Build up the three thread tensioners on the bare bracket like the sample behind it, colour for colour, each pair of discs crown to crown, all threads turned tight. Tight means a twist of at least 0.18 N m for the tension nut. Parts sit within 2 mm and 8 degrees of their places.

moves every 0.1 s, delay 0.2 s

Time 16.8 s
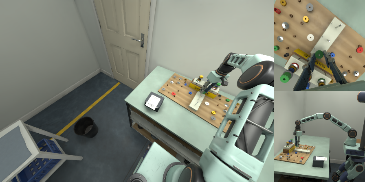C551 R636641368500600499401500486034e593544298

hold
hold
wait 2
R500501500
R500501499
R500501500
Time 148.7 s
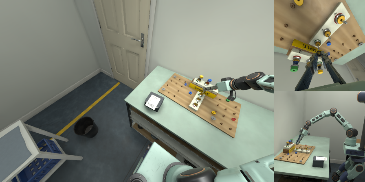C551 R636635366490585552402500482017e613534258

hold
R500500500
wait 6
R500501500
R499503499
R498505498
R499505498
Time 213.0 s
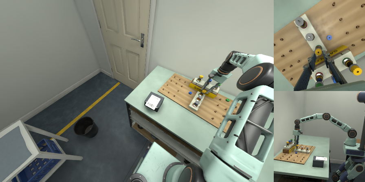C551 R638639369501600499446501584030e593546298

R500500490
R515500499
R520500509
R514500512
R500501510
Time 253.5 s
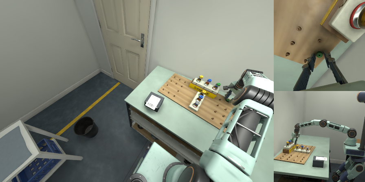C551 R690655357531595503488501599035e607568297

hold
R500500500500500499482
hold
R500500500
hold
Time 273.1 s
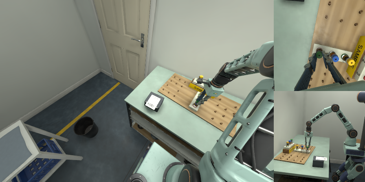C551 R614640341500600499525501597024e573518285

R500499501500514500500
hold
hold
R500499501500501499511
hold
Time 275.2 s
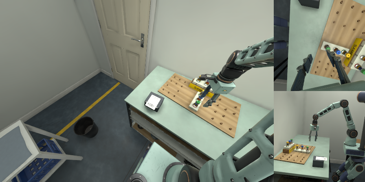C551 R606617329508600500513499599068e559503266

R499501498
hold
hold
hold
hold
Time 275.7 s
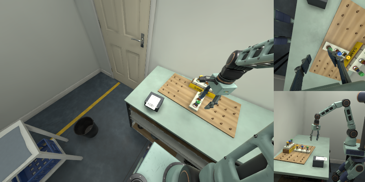C551 R604616326510599500505500600071e557502263

hold
hold
hold
hold
hold
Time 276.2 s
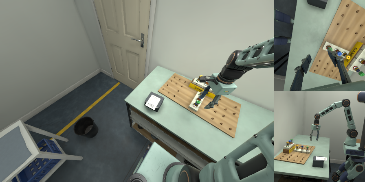C551 R604616326510599499505500600071e557502263

hold
hold
hold
hold
hold
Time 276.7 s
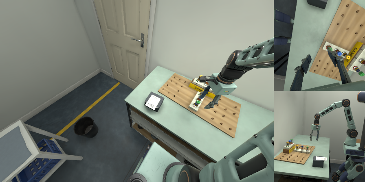C551 R604616326510599499505500600071e557502263

done
